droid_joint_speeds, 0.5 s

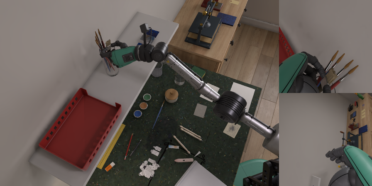R joints 91 63 -22 122 -95 80 -38, 361 -165 877, 45 89 7, 84 -40 -37, 96, tips 15 -12 123, 21 106 124, 4 106 125, -13 107 122, -28 104 102. L joints 97 35 10 27 -39 -49 98, 602 754 740, 88 36 -32, 37 -93 -1, 8, tips 17 -31 107, 18 -62 108, 7 -45 63, -10 -43 55, -22 -42 50. Torso joints 419. Camera -86 799 1464, 52 -11 -85, -31 -95 -6

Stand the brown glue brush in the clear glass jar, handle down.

[0.00, 0.00, 0.00, 0.00, 0.00, 0.00, 0.00, 0.00, 0.000, 0.000, 0.000, 0.000, 0.000, 0.000, 0.000, 0.000, 0.000, 0.000, 0.000, 0.000, 0.000, 0.000, 0.000, -0.05, 0.00, 0.02, 0.04, 0.02, 0.00, -0.01, 1.00, 0.000, 0.000, 0.000, 0.000, 0.000, 0.000, 0.000, 0.000, 0.000, 0.000, 0.000, 0.000, 0.000, 0.000, 0.000, 0.000]
